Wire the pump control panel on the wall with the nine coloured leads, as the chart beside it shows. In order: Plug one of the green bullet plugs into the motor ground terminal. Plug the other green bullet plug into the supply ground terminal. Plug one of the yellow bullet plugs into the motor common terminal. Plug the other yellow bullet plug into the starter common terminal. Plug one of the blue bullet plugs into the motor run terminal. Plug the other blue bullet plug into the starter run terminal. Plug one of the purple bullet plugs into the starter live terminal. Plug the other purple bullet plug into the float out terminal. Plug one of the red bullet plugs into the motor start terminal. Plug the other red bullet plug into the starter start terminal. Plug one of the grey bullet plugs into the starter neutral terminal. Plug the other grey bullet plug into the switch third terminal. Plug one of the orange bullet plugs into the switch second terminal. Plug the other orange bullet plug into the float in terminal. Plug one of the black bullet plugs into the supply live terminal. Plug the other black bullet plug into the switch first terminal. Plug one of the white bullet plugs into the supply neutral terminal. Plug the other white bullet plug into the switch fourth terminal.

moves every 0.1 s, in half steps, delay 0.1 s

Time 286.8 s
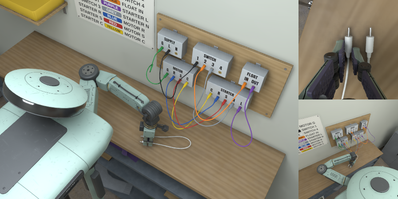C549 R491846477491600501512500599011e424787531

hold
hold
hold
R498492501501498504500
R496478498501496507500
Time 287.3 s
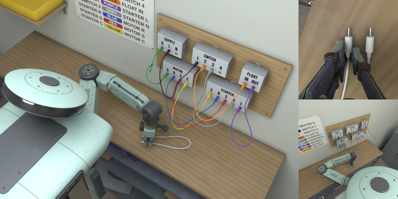C549 R491846478490600501511500599011e425787531

R491460486500488513500
R485446479500478516500
R478440471503464516500e523444493
R473440465507448512500e515432490
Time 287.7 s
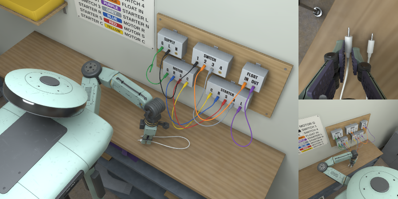C549 R488835474481598500495499600011e430778531

R475442464511438509500e507430486
R477444470512434505500e494430484
R482444476513430503500e480428480
R487444482513428497500e468428475
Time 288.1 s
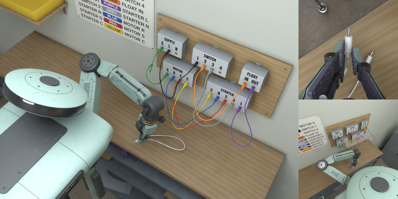C549 R483823467478597499449490586011e429763527

R494448492512430493500e463458484
R498450501511432488500e460482489
R505450509510430484500e451484489
R509450514507430484500e452494493
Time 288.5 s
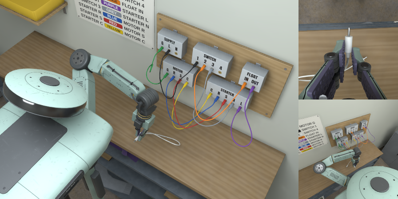C549 R483811466488599498412490547011e419756524

R511452517504430483500e451494492
R514452520501430483500e455496490
R511450519500430484500e463496490
R510452518497430487500e464490486
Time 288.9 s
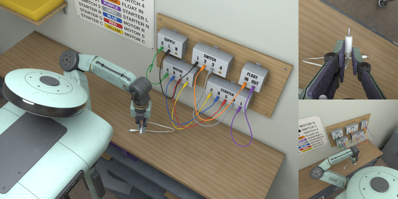C549 R485801470502600497400502497011e410755522

R510452515495430491500e474494491
R509450514494430492500e479492491
R509450514492430494500e486498496
R509450516491430492500e484492490
